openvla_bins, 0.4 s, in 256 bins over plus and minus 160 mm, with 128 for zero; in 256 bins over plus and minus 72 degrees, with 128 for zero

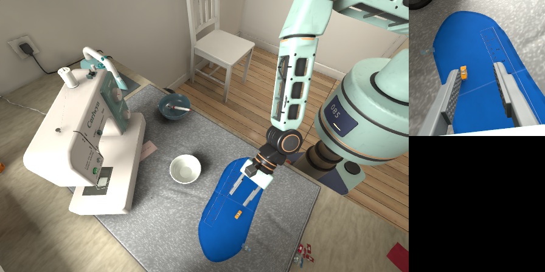R 102 197 578, -52 82 22, -75 -57 35, 40. Camera 658, 3 -56 -83

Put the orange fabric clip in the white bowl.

138 138 122 127 125 124 129
